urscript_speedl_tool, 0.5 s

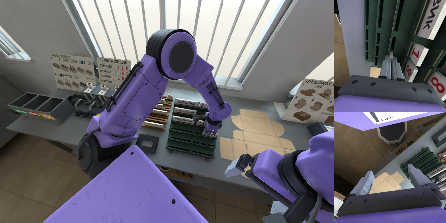R 197 313 24, 0 100 0, -73 0 68, 94. L 224 575 308, 0 100 0, 22 0 98, 7. Base. Head 43 51. Camera 694, 0 78 63, 100 0 0

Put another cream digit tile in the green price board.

speedl(in_tool([0.000, 0.000, 0.000, 0.00, 0.00, 0.00]), a=5) # right
rq_move(0) # right
speedl(in_tool([0.000, 0.000, 0.000, 0.00, 0.00, 0.00]), a=5) # left
rq_move(196) # left
set_base([0.000, 0.000, 0.000])
set_head([0.00, 0.00])
